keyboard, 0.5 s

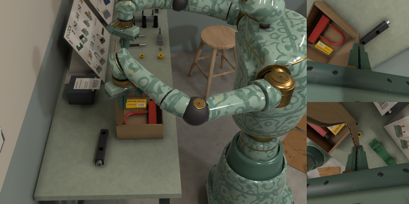R -132 982 1421, -7 99 -9, -86 -1 50, 2. L -125 986 1079, -7 100 7, -84 -2 -54, 2. Base. Camera 2058, -1 67 74, 100 1 0

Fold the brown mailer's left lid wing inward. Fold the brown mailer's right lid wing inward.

R> d24 f2 s23 k1 e33 j2 x2 L> d25 f2 w26 i1 q34 j2 x2
